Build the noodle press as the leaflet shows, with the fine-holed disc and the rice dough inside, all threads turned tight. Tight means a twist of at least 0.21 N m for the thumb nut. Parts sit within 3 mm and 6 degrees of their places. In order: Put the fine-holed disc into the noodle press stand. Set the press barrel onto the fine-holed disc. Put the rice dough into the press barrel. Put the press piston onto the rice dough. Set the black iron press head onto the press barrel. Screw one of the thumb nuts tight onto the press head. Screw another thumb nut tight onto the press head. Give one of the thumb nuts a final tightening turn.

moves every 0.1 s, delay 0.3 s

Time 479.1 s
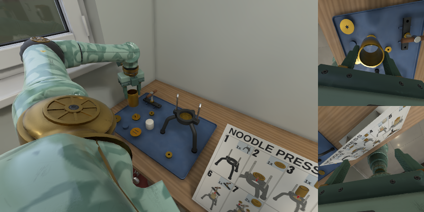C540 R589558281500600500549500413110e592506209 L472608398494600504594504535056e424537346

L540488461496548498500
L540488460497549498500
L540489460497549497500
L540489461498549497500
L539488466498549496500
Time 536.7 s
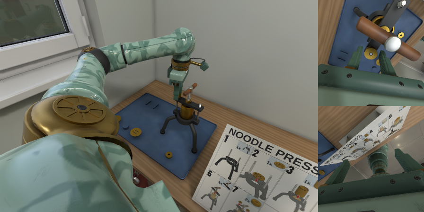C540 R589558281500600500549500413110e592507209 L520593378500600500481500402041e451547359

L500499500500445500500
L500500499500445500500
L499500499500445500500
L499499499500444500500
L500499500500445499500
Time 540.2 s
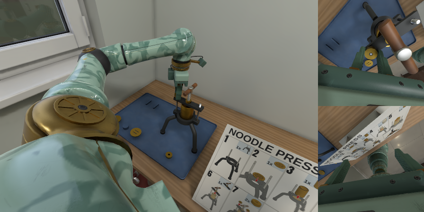C540 R589558281500600500549500413110e592507209 L520594378500600500478500402029e451548359

L500499499500556500500
L500499499500556500500
L500499499500556500500
L500499499500555500500
L500499499500555500500
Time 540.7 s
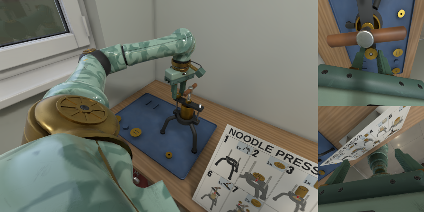C540 R589559281500600500549500413110e592507209 L520594378500600499405500467029e451549359

L500499499500555500500
L500499499500555500500
L499499499500555500500
L499499499500556500500
L500499499500555500500
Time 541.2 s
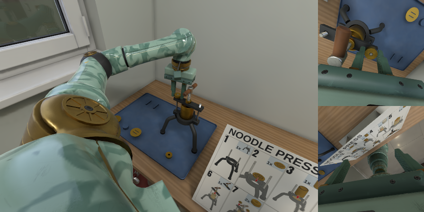C540 R589558281500600500549500413110e592507209 L521594378500600499423501563029e452551359

L500499499500556500500
L500499499500555500500
L499499499500552500500
L499499499500533500500
hold
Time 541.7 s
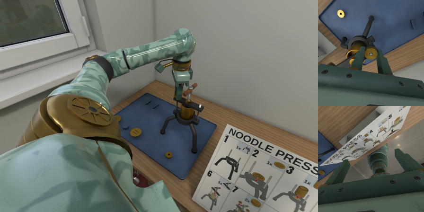C540 R589558281500600500549500413110e592507209 L521594378500600499514501599029e453554358

hold
L500499499500500500500
L500499499500500500511
hold
hold
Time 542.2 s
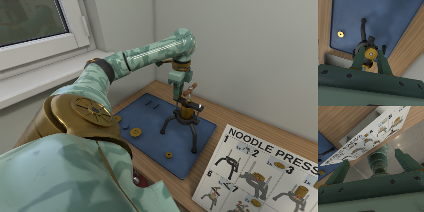C540 R589559281500600500549500413110e592507209 L520594378500600499551501586029e453555358

L499500500
L499498500500499500500
L499489499500492500500
L498479497500483500500
L492478490500469500500
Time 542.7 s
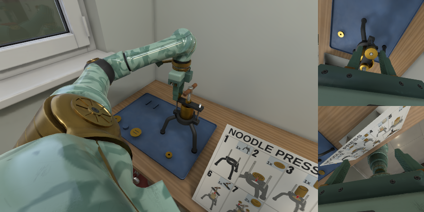C540 R589559281500600500549500413110e592507209 L520594378500600499550501586040e453555358

L484483483500457500500
L479491477500451500500
L477497474500451500500
L477501473500451500500
L479502474499450500500
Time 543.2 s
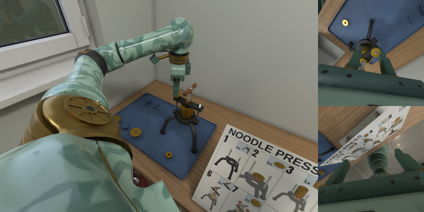C540 R589559281500600500549500413110e592507209 L515585372500600500492500600040e445546357

L482505475499450500500
L485508477499450500500
L489512479500451500500
L492516481500450500500
L495519483500450500500
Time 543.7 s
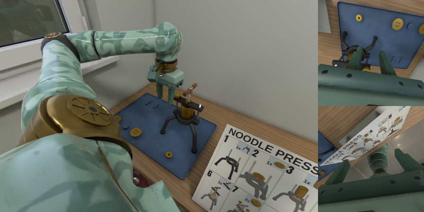C540 R589559281500600500549500413110e592507209 L504587359500600500416500554040e432534352

L499521485499450499500
L502524486499451499500
L504526487500450500500
L506528488500450500500
L508530489500450500500
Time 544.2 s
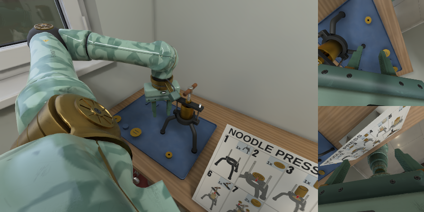C539 R589558281500600500549500413110e592507209 L503598350500600499406500466040e431531351

L508530490500451500500
L508530490500451500500
L509532489500451500500
L509535489500450500500
L508537490501453499500
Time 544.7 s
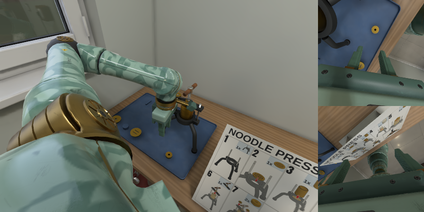C540 R589558281500600500549500413110e592507209 L506614344500600499470499405040e437541354

L507538491501459499500e512526501
L504532494500472500500e509519501
L502522497500486500500
L500511498500495500500
hold
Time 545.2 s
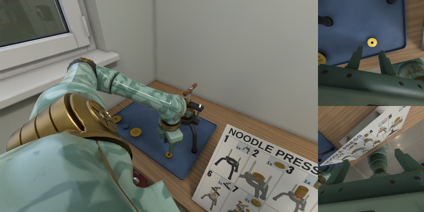C540 R589558281500600500549500413110e592507209 L510633340500600499544500410040e443555355

hold
L500500500500500499500
L500500500
hold
L500500500500500500503
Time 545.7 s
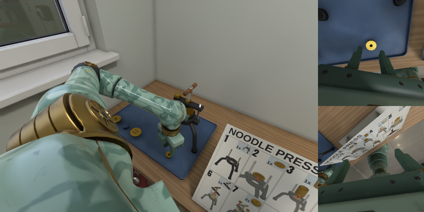C540 R589558281500600500549500413110e592506209 L510636339500600499548499413040e444557355

L500506500
L501513500
L501518500
L500519500
L500516499
L500512500
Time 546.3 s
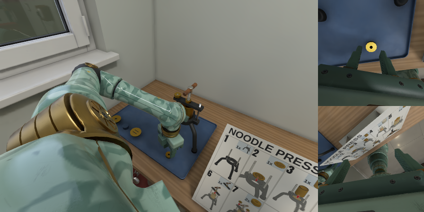C540 R589558281500600500549500413110e592507209 L511640339500600499549499413043e444560355

L499507500
hold
hold
hold
L500499500500500500460
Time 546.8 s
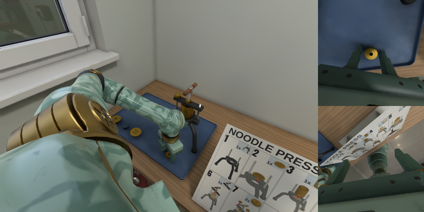C540 R589558281500600500549500413110e592506209 L510646339500600499549499413043e445563354

L500499500500500500460
L500499500500500500461
hold
L500494499
L500484499
L500471500
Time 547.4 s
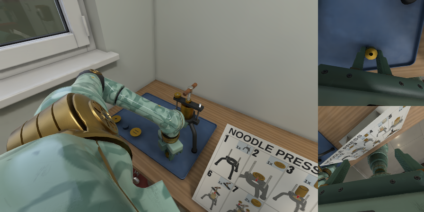C540 R589558281500600500549500413110e592506209 L510646339500600499549499413027e445563354

L500459500
L501451499
L502447499500499500500
L506448500500495501500
L513450501500490501500
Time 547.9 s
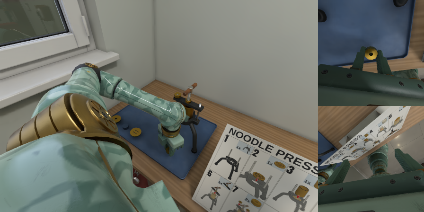C540 R589558281500600500549500413110e592506209 L511632339500600499548499413027e443554356

L522453503500484500500
L532458504500477500500
L538464507499471500500
L541467513500466500500
L537469521500464500500
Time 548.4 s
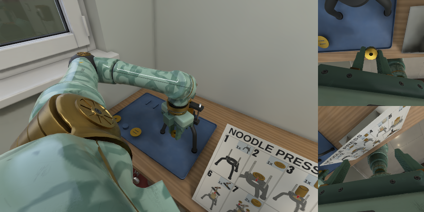C540 R589558281500600500549500413110e592507209 L517606340500600500564500423027e449552358

L530469529500463500500
L521471535501465500500
L515475538501468499500
L511484533501474499500
L507494523501482500500
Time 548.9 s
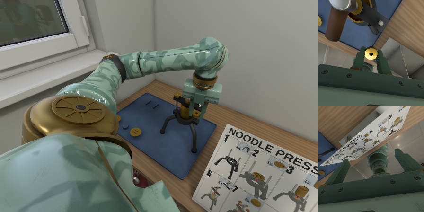C540 R589558281500600500549500413110e592506209 L536589351499600499597500475027e467551361

L504501513501490500500
hold
L499500501500499499500
hold
hold
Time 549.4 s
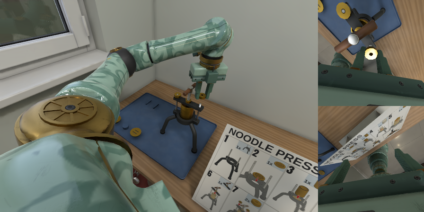C540 R589558281500600500549500413110e592507209 L541584363499600500599501510027e471548361

L500501498500493500500
L500501497500485500500
L500502496500481500500
L499503496500481500500
L499505496500482500500
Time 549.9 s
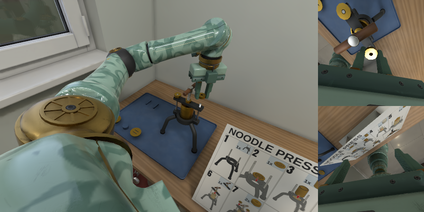C540 R589558281500600500549500413110e592507209 L541585363500600499598500518027e470548361

L500507497500485500500
L500510498500491500500
L500513499
L499513499
L499511500
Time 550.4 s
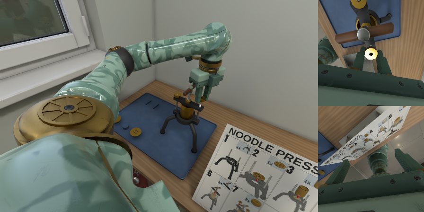C540 R589558281500600500549500413110e592507209 L541588362500600499588500547027e470548361

L500506500
hold
hold
hold
L499501499500523500500e501507499
